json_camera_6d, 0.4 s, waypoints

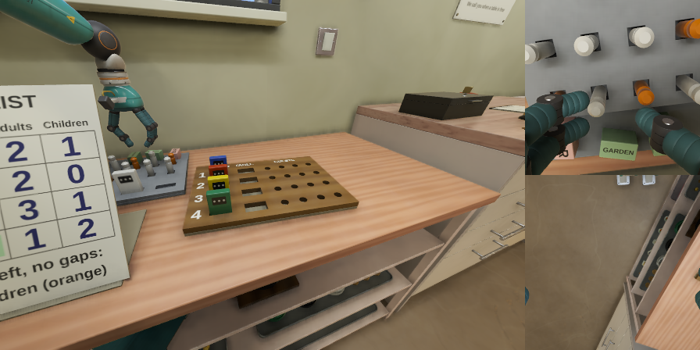R 284 -160 -189, 0 86 51, -70 -36 62, 126, tips 0 -75 146, 12 74 147, -12 74 147. L -363 -99 514, 1 86 51, -99 7 -10, 35, tips 0 27 145, 12 -26 146, -12 -26 147. Base. Head 46 30. Camera 1060, 0 -86 -51
{"right": {"position": [0.284, -0.160, -0.189], "rotation": [-0.718, 0.354, -0.600, -0.696, -0.364, 0.619], "gripper": 0.126, "thumb": [0.000, -0.075, 0.146], "index": [0.012, 0.074, 0.147], "middle": [-0.012, 0.074, 0.147]}, "left": {"position": [-0.363, -0.099, 0.514], "rotation": [0.122, 0.508, -0.852, -0.992, 0.070, -0.101], "gripper": 0.035, "thumb": [0.000, 0.027, 0.145], "index": [0.012, -0.026, 0.146], "middle": [-0.012, -0.026, 0.147]}, "base": [0.000, 0.000, 0.000], "head": [0.800, 0.532]}

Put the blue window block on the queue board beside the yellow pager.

{"right": {"position": [0.285, -0.160, -0.189], "rotation": [-0.718, 0.354, -0.600, -0.696, -0.364, 0.619], "gripper": 0.126, "thumb": [0.000, -0.075, 0.146], "index": [0.012, 0.074, 0.147], "middle": [-0.012, 0.074, 0.147]}, "left": {"position": [-0.482, -0.101, 0.535], "rotation": [0.578, 0.418, -0.701, -0.816, 0.296, -0.497], "gripper": 0.035, "thumb": [0.000, 0.026, 0.145], "index": [0.012, -0.026, 0.146], "middle": [-0.012, -0.026, 0.147]}, "base": [0.000, 0.000, 0.000], "head": [0.800, 0.532]}
